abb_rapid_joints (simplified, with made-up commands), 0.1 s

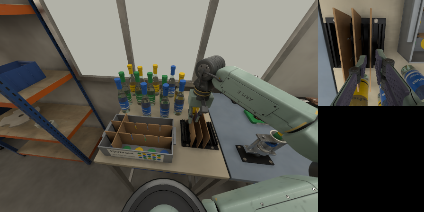R joints 81 104 -69 119 -67 100 -137, 594 -120 122, 0 0 -100, 0 100 0, 18. Torso joints 611. Base. Head 6 42. Camera 239 9 508, 74 8 -67, 11 -99 0
MoveAbsJ [80.8,104.3,-69.5,119.1,-67.2,100.2,-137.1], v10, fine, tool0;
g_MoveTo 18.0;
Set_torso [611.5];
Set_base [0.0,0.0,0.0];
Set_head [6.1,42.1];

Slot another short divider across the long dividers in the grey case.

MoveAbsJ [81.0,102.6,-71.7,120.8,-69.6,98.7,-136.7], v150, fine, tool0;
Set_base [-0.2,0.2,0.0];
Set_head [6.0,42.0];
